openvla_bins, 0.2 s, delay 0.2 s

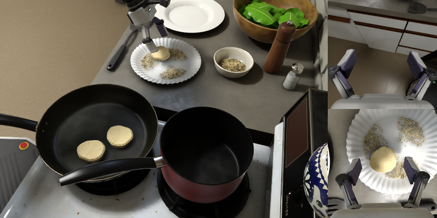R -14 -216 955, 46 71 54, -36 70 -62, 81. L -407 -619 1079, 77 42 48, -7 81 -58, 96. Camera 647, 2 -65 -76

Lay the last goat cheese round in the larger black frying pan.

128 128 128 128 128 128 216 128 128 128 128 128 128 255
